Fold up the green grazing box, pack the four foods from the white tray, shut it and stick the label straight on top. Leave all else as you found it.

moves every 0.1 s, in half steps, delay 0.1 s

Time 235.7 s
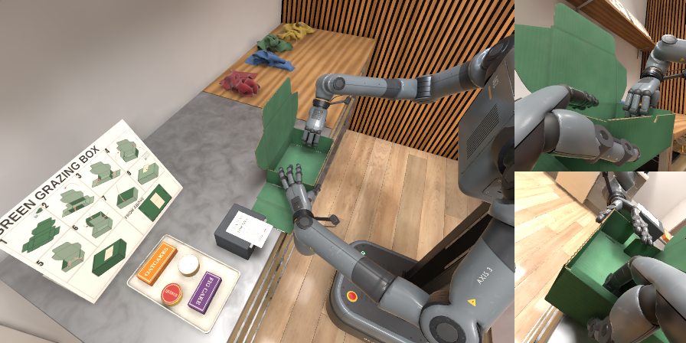C549 R556679446501600499457499410009t518536621i525562624m506562624r486566621e651630464 L542677392540546580557556440086t546478625i530383618m506370618r478358599e590639278

Rt501509497i499488496m500493498r500498499
Rt501510496r500498499
R497498505494500503500t501511496i499487496m500493498
R497496505483500507500t501512496i499487496
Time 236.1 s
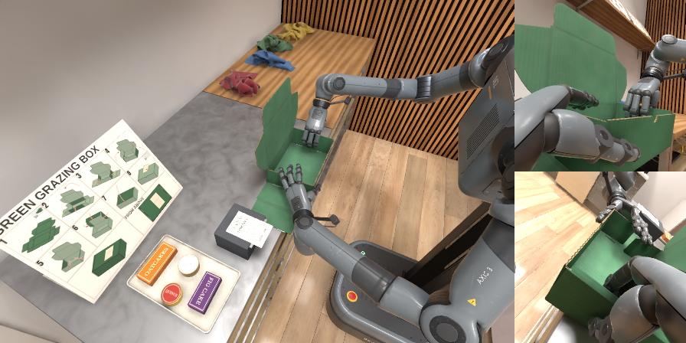C549 R556679446501600499457499410007t517537621i525560624m506561624r486564620e651630464 L542677392540546580557556440086t546478625i530383618m506370618r478358599e590639278

R499494506476500511500t502513495i499486495m500493497r500499500
R501494508474500513500t502515495i499485495m500492497
R501496508481500510500t502516494i499484494m500491496
R499498506i499483494r500499500
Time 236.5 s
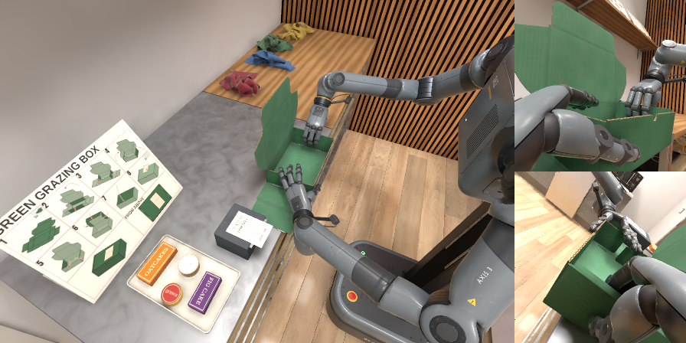C549 R556678446494599485457483411005t517538621i525560625m506560625r486563620e653632463 L542677392540546580557556440086t546478625i530383618m506370618r478358599e590639278

R496500503504500497500
R496502499515500493500t503516493i498482492m500489495r500498500
R495504497523500490500
R495504497524500487500t503518492i498481492r500498500
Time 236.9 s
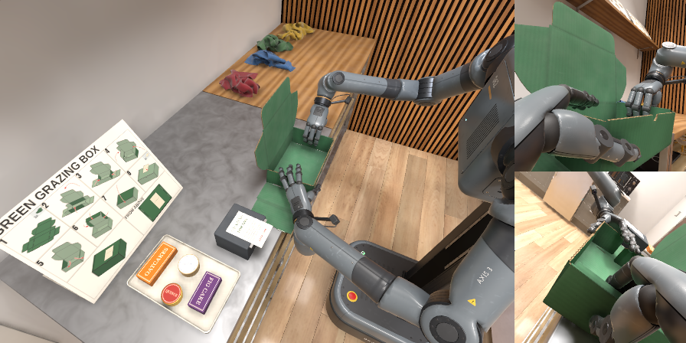C549 R556678446495599486457485411004t517539621i525559625m506560625r486562620e653632463 L542677392540546580557556440086t546478625i530383618m506370618r478358599e590639278

R496504499519500490500t503520491r500498500
hold
Rt504522490r500498499
hold
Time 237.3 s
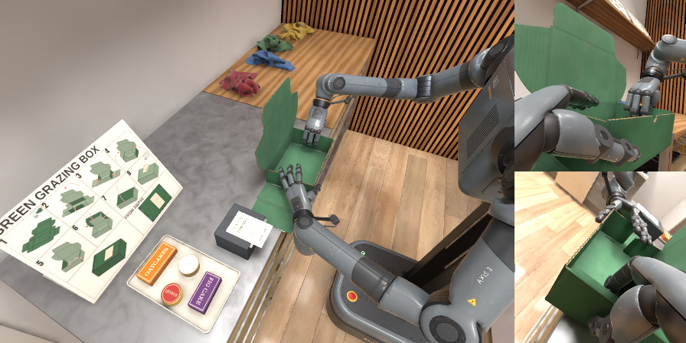C549 R556679446501600499456499410003t517538621i524558625m506559624r486560620e651630464 L542677392540546580557556439086t546478625i530383618m506370618r478358599e590639278

hold
Le503504506
Le519514515
L500518500495500487500e530520521
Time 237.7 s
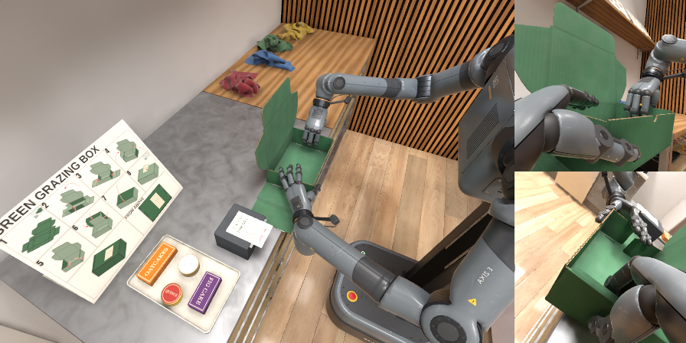C549 R556678446500600499457499410003t517538621i524558625m506559624r486560620e651630464 L542677392540546579557556439086t546478625i530383618m506370618r478358599e591639279

Le533522526
L502508500e532518519
L506492497e520506500
L508470497492500489500
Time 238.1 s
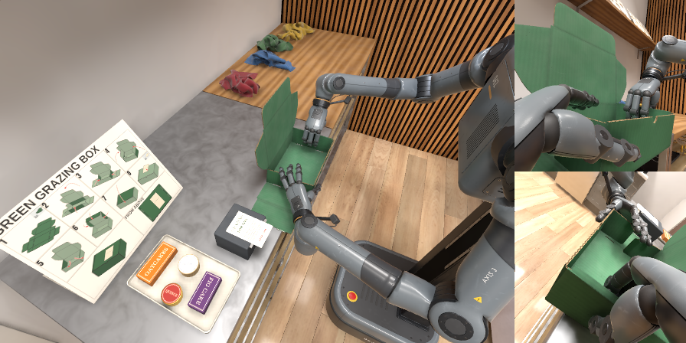C549 R556679446501600499457499410003t517538621i524558625m506559624r486560620e651630464 L542676392540546579557555439086t546478625i530383618m506370618r479360601e598644283

L508446499488498490500
L507438503480494493500r500503502
L507452507471492495500
L506464511466492494500
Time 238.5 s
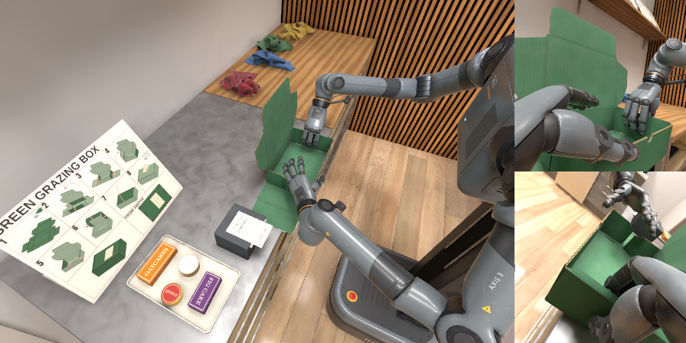C549 R556679446501600499457499410003t517538621i524558625m506559624r486560620e651630464 L544667392540553574562544435085t546477625i530383618m506370618r480369609e596639275

L505470513467492496500
R492502503 L505470515467492496500
R483502507 L507470517467490496500
R476500511500502500500 L505472515465488498500
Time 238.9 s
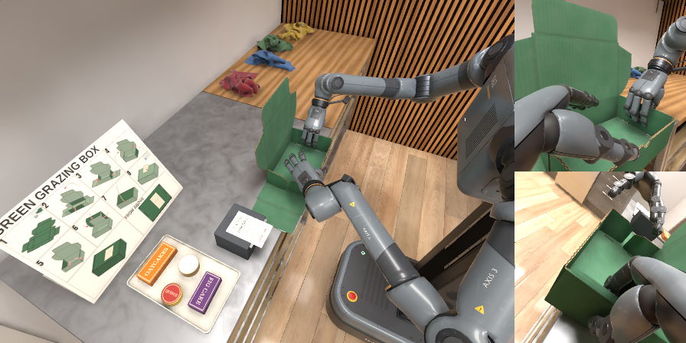C549 R554679447501600499457499410003t517538621i524557625m506559624r486560620e649630464 L546660395538571559567522430085t546477625i530383618m506370618r480370609e586631269

R472500513r500499500 L505474515465490498500
R479500510 L506476519465490498500
R491500504502502500500 L508478521464490501500
L515478526464492505500
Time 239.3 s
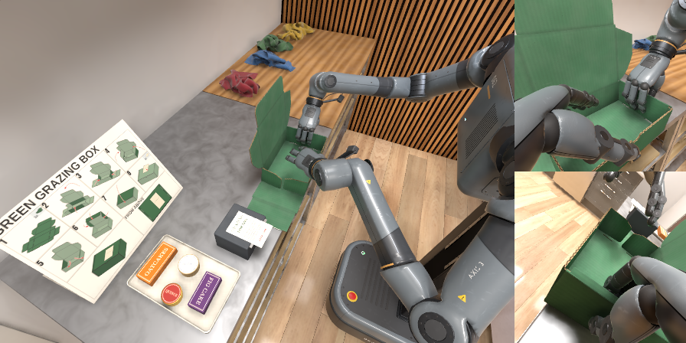C549 R550679449501600499456499410003t517538621i524557624m506559624r486560620e645629464 L547656397536582544573505432085t546477625i530383618m506370618r480370609e583634276

L522478532465494509500
L532484541468496514500
L542490551471500522500
L549494556474504525500
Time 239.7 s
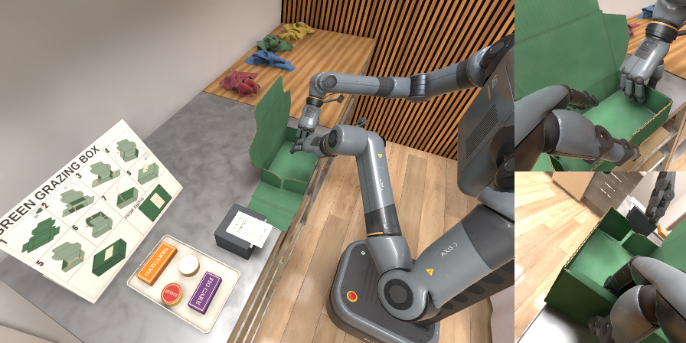C549 R550679449501600499455500411003t517538621i524557624m506559624r486560620e645629464 L552652404527593524576494435085t546477625i530383618m506370618r480370609e574636289

L553494557475504527500
L553494557477504529500
L554496559477504529500e466478602
L539498544484502521500e472476578
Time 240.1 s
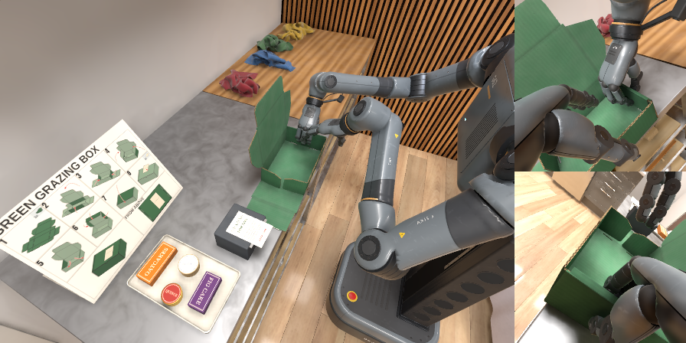C549 R550679449501600500455500411003t517538621i524557624m506559624r486560620e645629464 L564651417505600503575498434085t546477625i530383618m506370618r480370609e565634315

L516498519492502510500
hold
hold
hold
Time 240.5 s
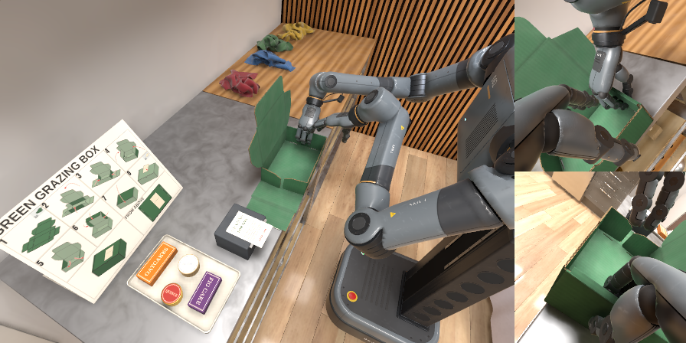C549 R550679449501600499455500411003t517538621i524557624m506559624r486560620e645629464 L565651420500600499575499434085t546477625i530383618m506370618r480370609e563633320

hold
R502500500
R504498499 L502500500
R504498499
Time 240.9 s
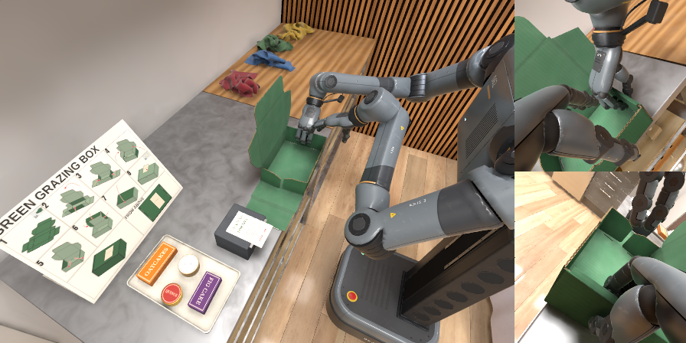C549 R550679449501600499455500411003t517538621i524557625m506559624r486560620e645629464 L565651420500600499575499434085t546477625i530383618m506370618r480370609e563633320

hold
L502500500
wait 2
Lt508493498i500496498m500499499
Lt525473486i501488492m500493496r500498499
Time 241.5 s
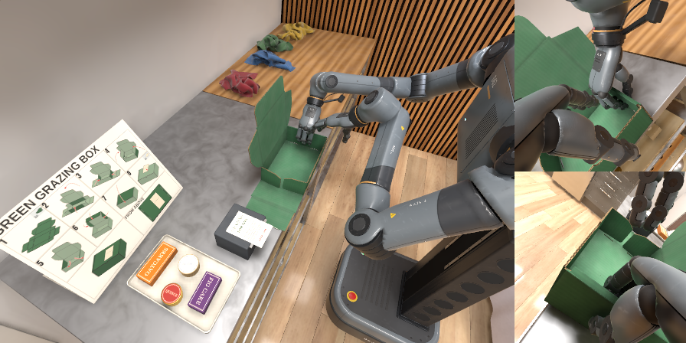C549 R551679449501600499455500411003t517538621i524557625m506559624r486560620e646629464 L566651419501600499575499434085t546477625i530383618m506370618r480370609e563633320

Lt529448469i503479483m500488492r499493495
Lt511434456i503479481m500482487r499489491
Lt489445462i502486486m500485488r499489490
hold
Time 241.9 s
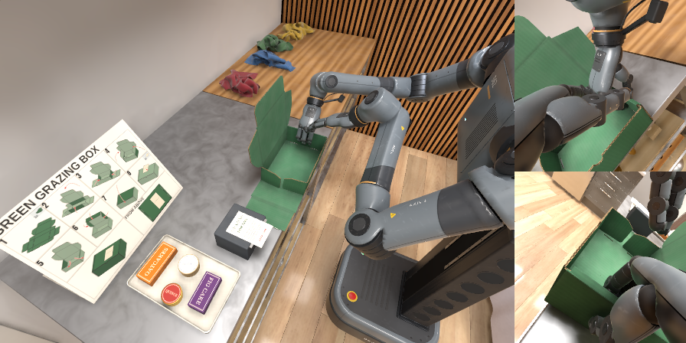C549 R551679449501600499455500411003t517538621i524557625m506559624r486560620e646629464 L566651420501600499575499434043t577419588i532364604m506354608r479361602e563633320

Lt487488493m500496496
Lt494498501i500500499m500505504r500500499
Lt496506509i499509508m500546523r502521516
Lt491514515i498516513m500596507r507575519
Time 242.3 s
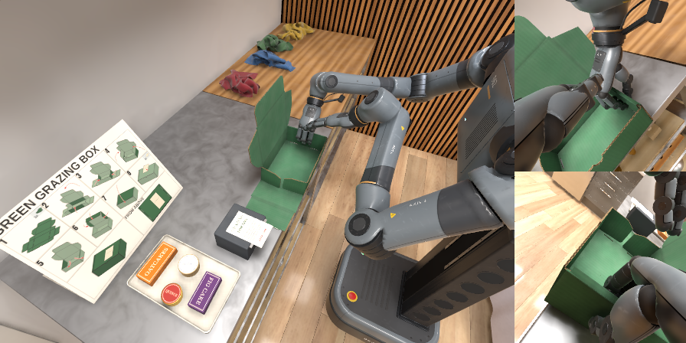C549 R551679449501600499455500411003t517538621i524557625m506559624r486560620e646629464 L566651420501600499575499434025t560399576i533363603m506352606r478357598e563633320

Lt483519516i498522514m500601461r509602483
Lt480517511m500564441r506580447
Li499507503m500519458r502535447
Rt505522490i499482492 Lt493506503i500502500
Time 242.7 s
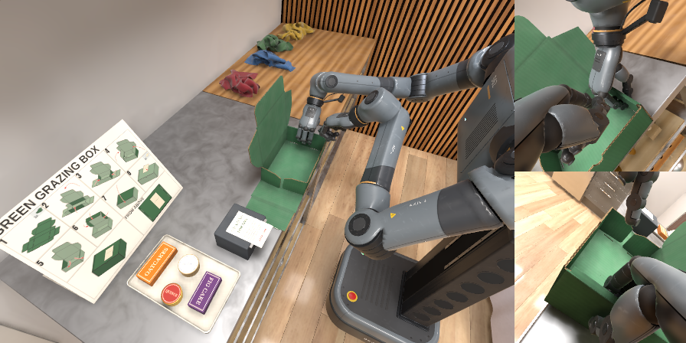C549 R551679449501600499455500411003t517538621i524557625m506559624r486560620e646629464 L566651419501600499575499434000t541418593i530389621m506460574r487463577e563633320

Lt497503500i500501500m500499494
Rt505520492i499483493r500500501 L501502504t497501499i500498499r500499495
Rt504515494i499486494m500492497r500501501 L514514532502498500500t498501500i500497498
Rt504512496i499488495m500493497 L524524554502496500500i500496497
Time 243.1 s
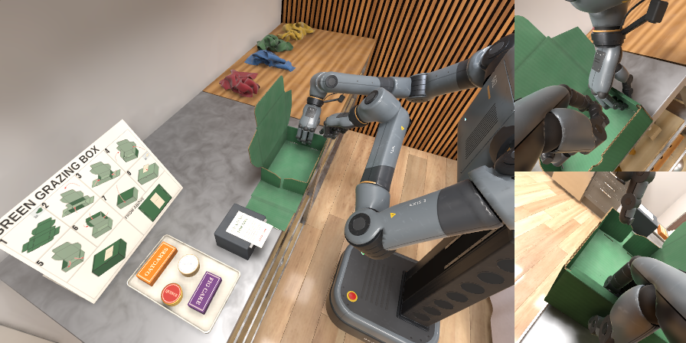C549 R551679449501600500455500411003t518538621i524557625m506558624r486560621e646629464 L567652422501600500575499434000t535422594i529393623m506459565r487463560e564633322

Rt503510497i499489496m500494498r500498499 L517516538i500497498
Rt503509497i499490496m500495497 L506504513i500496497
Rt503508498i499491497m500496498 L500500498i500496497
Ri499492497 Li500496497
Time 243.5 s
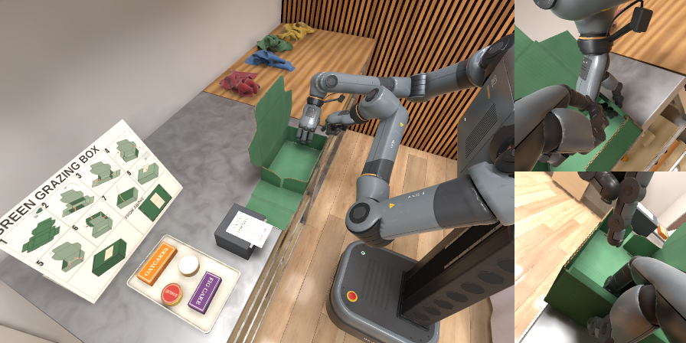C549 R551679449501600499455500411004t518536622i524557624m506558624r486559620e646629464 L569654427501600500576499435000t535423594i529394623m506459564r487463560e565633327

Rt502508497 Li500496497
Rt502510497i499491497m500495498 Li500496497
Rt502509497r500500501 L503508504i500496497
R500498500 L513534516i500496497
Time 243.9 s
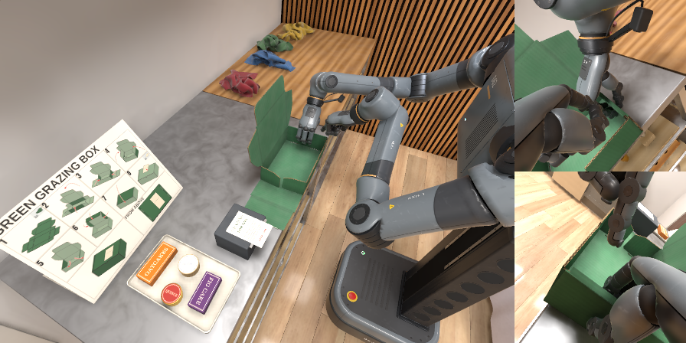C549 R551679449501600500455500411004t518536622i524557625m506558624r486559620e646629464 L569655427501600500576499435000t535423594i529394623m506459564r487463560e565634327

R500496502500500502500 L519556525500498502500i500496497
Rm500496499r500499500 L514548520i500496497
L505532507i500496497
L498522500500500500500i500496497
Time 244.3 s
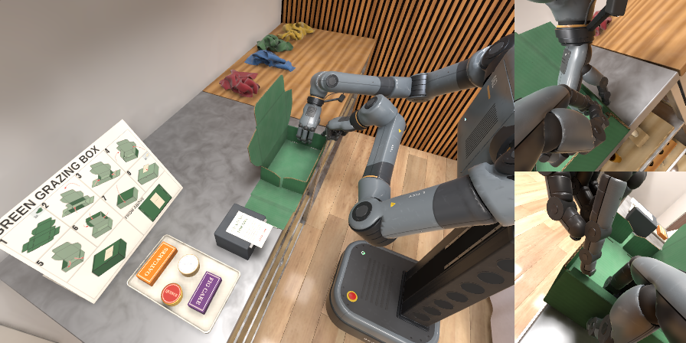C549 R551678449500600500455500411004t518536622i524557625m506558625r486559621e646629464 L572664431500600500577500436000t535423594i529393623m506459564r487463560e568635329

L493522497i500496497
L493526495i500497497
L493532493i500497496
L491536494i500499497
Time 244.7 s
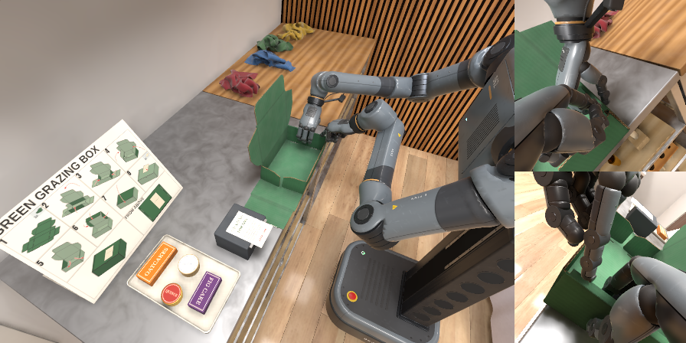C549 R551678449500600500455500411005t517535622i524556624m506557625r486558621e646629464 L571666431498600503576503435000t535423594i530389621m506459564r487463560e568636327

R498500498t502510497i500493497r500499500 L490540492
R498502498 L488542490i499506501
R498506498 L488542490i500505502
R498508500 L488540492
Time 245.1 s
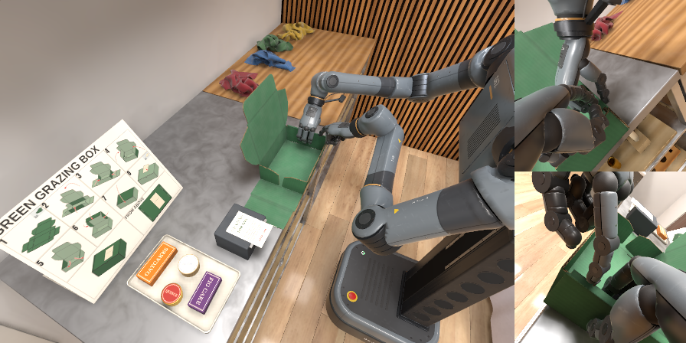C549 R551678449500600500455500411005t517534623i524556624m506557625r486558621e646629464 L571668430496600506576507435000t535423594i530383616m506459564r487463560e569636325

R498510500 Li499509505
Li499511506
R498510500
Ri500493498r500498499 Li498515507
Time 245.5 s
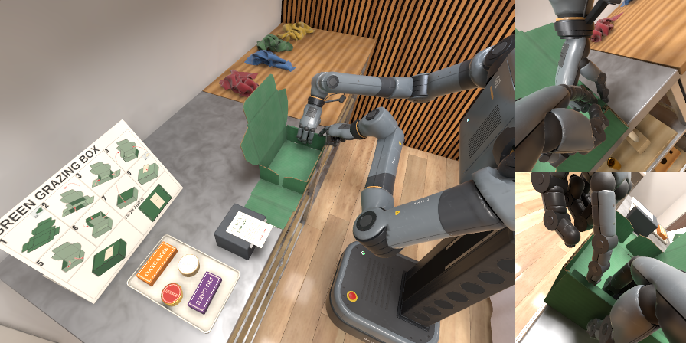C549 R551679449499600500455500411005t517535622i524556624m506557625r486558621e646629464 L571668430495600507575508435000t535423594i530382616m506459564r487463560e569637324

hold
Rt503510497i500494498
Rr500499500 L487536494i498515507
Rt502507498i500496498m500498499 Li498516507e496496511
Rt501502500i500499500m500499500r500499500 Li498517507
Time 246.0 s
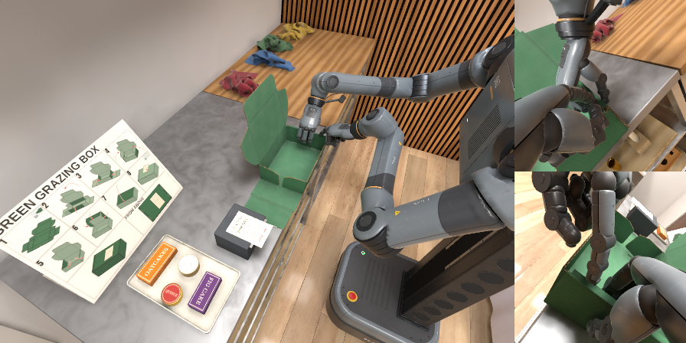C549 R551679449499600500455500411005t517534622i524556624m506557625r487557621e646629464 L571668430495600508575509435000t535423594i530382617m506459564r487463560e569637323

Rt500499500i500501500m500501500r500501500 Li498517506
Rt500499500i500501500m500502500r500502500 Li498518506
Rt500499500i500502500m500503500r500503500 Li498519506
Rt500498500i500503500m500503500r500503500 Li498518506
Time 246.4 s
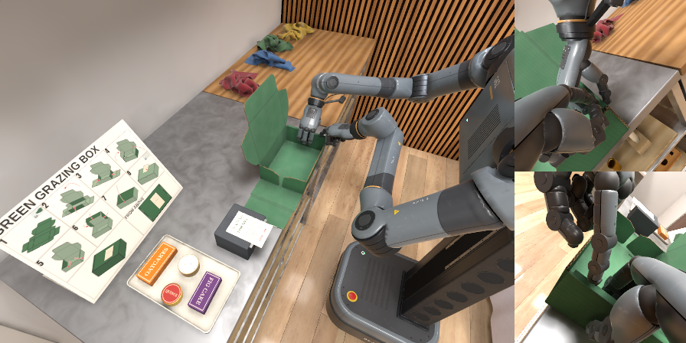C549 R551679449500600500455500411009t517532623i524557624m506558625r486559621e646629463 L571668430495600508575509435000t535423594i530384618m506459564r487463560e568636324

Rt500494500i501508500m500508500r499507500 Li498519506
Rt500489500i501511500m500510500r499509500 Li498520506
Rt500492500
Rt500497500 Li498521507
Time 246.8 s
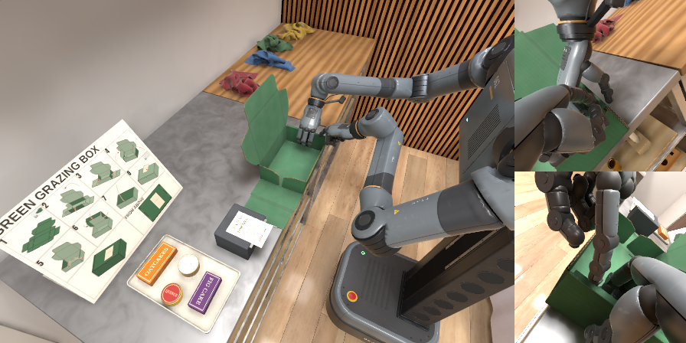C549 R551679449500600500455500411025t517525623i525566624m506567625r486566621e646630463 L571668430495600508575509435000t535423594i530384618m506459564r487463560e568636324

Rt500501501r500502500 Li498524507
Li497524507
Li498523507
Rt500501500 Li498524507
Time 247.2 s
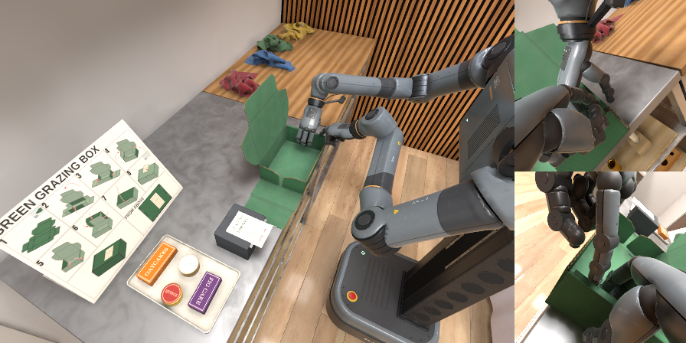C549 R551679449500600500455500411028t517525624i526569625m506569625r485569621e646629463 L571668430495600508575509435000t535423594i530386619m506459564r487463560e568636324

Li497525507
Li497526507
Li497527507
Li497527507
L492538491i497528507
Li497529507
Li497530507
Li497531507
hold
R494506503 Li497531507
R492506503 Li497532506
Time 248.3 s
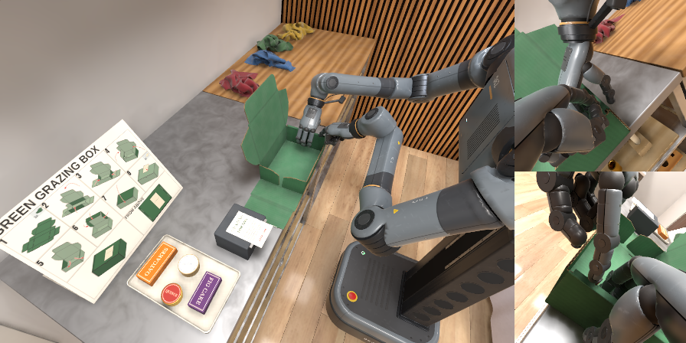C549 R551680449500600500455500411028t517525624i526569625m506569625r485569621e646629463 L570668431495600508575509435000t535423594i530387620m506459564r487463560e568636324

hold
Li497532506
Li497533506
Li497533506
L496534491i497534506
L497522494482500489500
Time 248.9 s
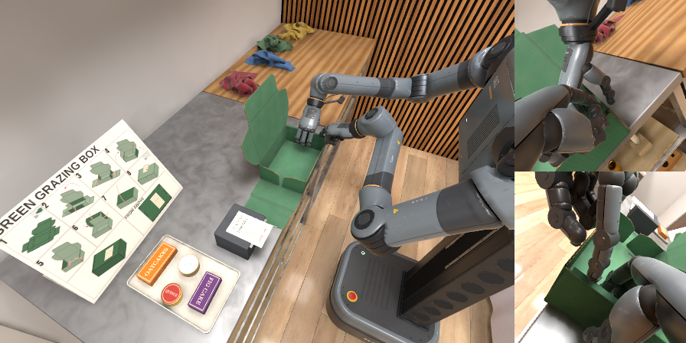C549 R551680449500600500455500411028t517525624i526569625m506569625r485569621e645629463 L570667431495600508575509435000t535423594i530388620m506459564r487463560e568636324

L499504496
R498502502 L503482493i497533505
R500480502 L496466480486500492500i497529503
R502438500 L471442463493504495500i500496499
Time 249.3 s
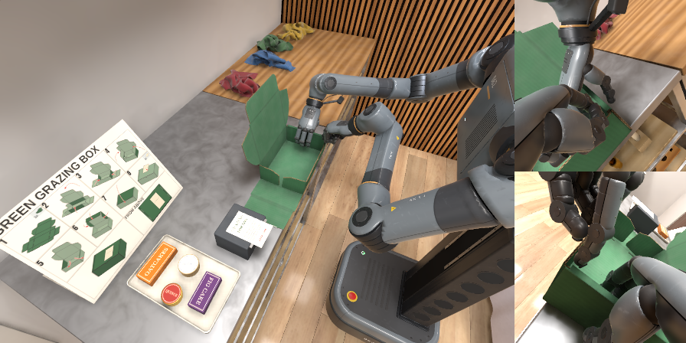C549 R550680449500600500455500411028t517525624i526569625m506569625r485569621e645630463 L570666430498600503576503435000t535423595i527414626m506459564r487463560e567636326

R501416496500506500500 L448448438495508497500i502482498e467478445
R502428487500518500500 L431464423495514497500i502481497e465474419
R503456483500528500500 L422480419495520497500i501486498e471472408
R505480481500534500500 L422490419493524495500i501489497e474466403
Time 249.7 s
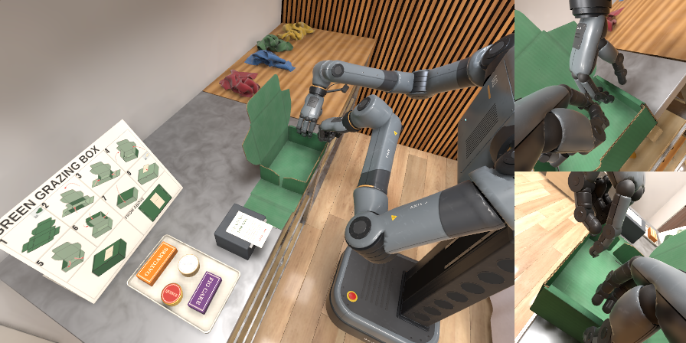C549 R551665448500600500448500415028t517525624i526569625m506569625r485569621e649627466 L558655416500600499570499429000t535423595i529400624m506459564r487463560e560630310

R507492480500536500500 L424494418491528496500i501492497
R509498480500538500500 L424494417491532494500
R507498480500536500500 L425496416491532494500
R506498479500536500500 L424496417491532494500i500499500
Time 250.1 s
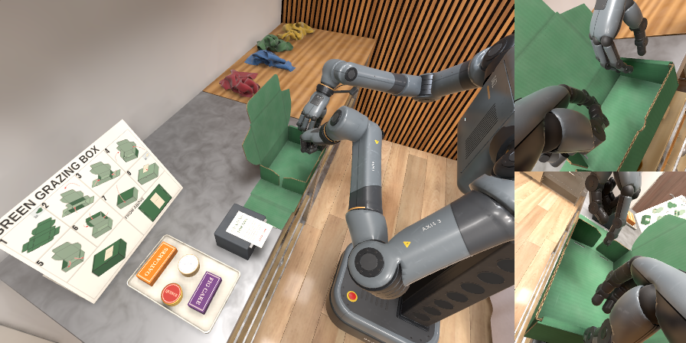C549 R552663444500600500426500432028t517525624i526569625m506569625r485569621e655631464 L542654398503600493552492415000t535423594i529391620m506459564r487463560e557620290

R506500479500536500500 L425498416491530496500
R506500479500536500500 L429502413495530497500
R507498480500536500500 L439508412504526499500
R507498480500536500500 L455520409519520503500
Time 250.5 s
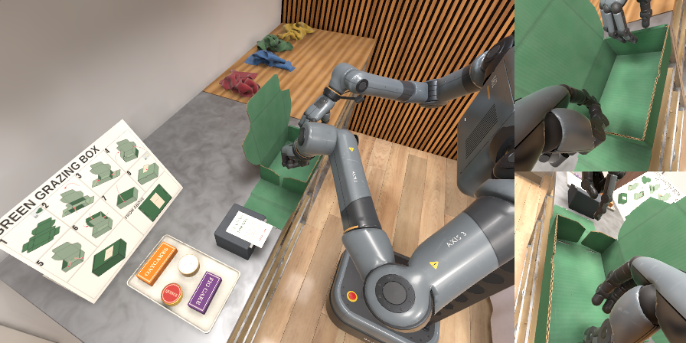C549 R553663440501600500411500454028t517525624i526569625m506569625r485569621e660635460 L527654380503599488531487406000t535423594i530390621m506459564r487463560e558609275

R506498479500536500500 L471532410530514507500
R506496477500536502500 L482536414536510508500
R506498479500538502500 L483536418538508507500
R507500480500536500500 L483536420536506508500
